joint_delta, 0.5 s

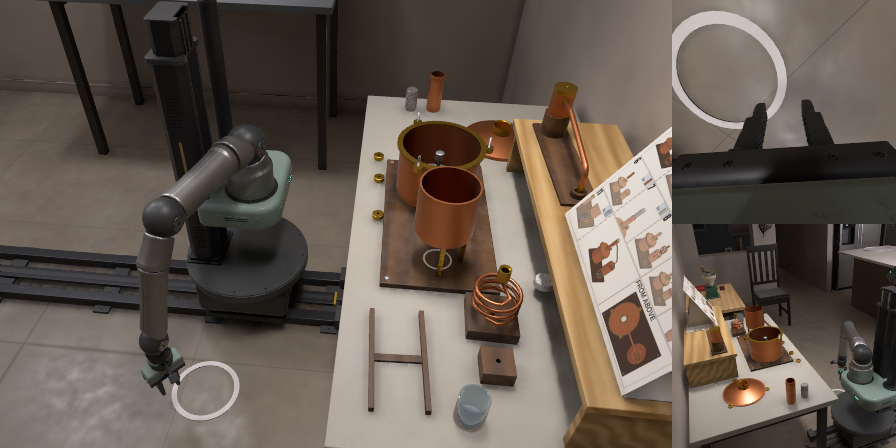R joints 109 82 -2 82 6 16 -75, -138 -485 136, 0 0 -100, -64 -77 0, 38. Torso joints 132. Base. Camera 431 -1342 1596, -7 74 -67, 99 10 1

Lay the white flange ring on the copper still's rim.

R500490500509500500500500 T470
